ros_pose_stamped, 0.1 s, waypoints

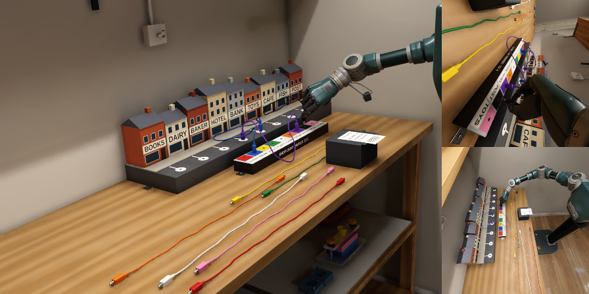R 650 -289 81, 71 3 -70, -1 100 3, 0, tips 16 37 124, 16 58 125, 6 45 62, -10 43 56, -22 42 51. Base. Camera -220 1153 550, 62 -71 -32, -77 -64 -8
pose: {position: {x: 0.6500, y: -0.2894, z: 0.0813}, orientation: {x: 0.002, y: 0.923, z: 0.018, w: 0.384}}
gripper: {position: 0.0002}
thumb: {thumb_x: 0.0161, thumb_y: 0.0365, thumb_z: 0.1239}
index: {index_x: 0.0161, index_y: 0.0585, index_z: 0.1249}
middle: {middle_x: 0.0065, middle_y: 0.0450, middle_z: 0.0625}
ring: {ring_x: -0.0100, ring_y: 0.0434, ring_z: 0.0556}
little: {little_x: -0.0220, little_y: 0.0421, little_z: 0.0506}
base: {forward: 0.0000, left: 0.0000, turn_left: 0.000}

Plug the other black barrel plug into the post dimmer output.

pose: {position: {x: 0.6500, y: -0.2894, z: 0.0812}, orientation: {x: -0.002, y: 0.917, z: 0.010, w: 0.398}}
gripper: {position: 0.0000}
thumb: {thumb_x: 0.0183, thumb_y: 0.0487, thumb_z: 0.1196}
index: {index_x: 0.0181, index_y: 0.0458, index_z: 0.1200}
middle: {middle_x: 0.0064, middle_y: 0.0452, middle_z: 0.0631}
ring: {ring_x: -0.0101, ring_y: 0.0437, ring_z: 0.0555}
little: {little_x: -0.0215, little_y: 0.0417, little_z: 0.0509}
base: {forward: 0.0002, left: 0.0000, turn_left: 0.000}
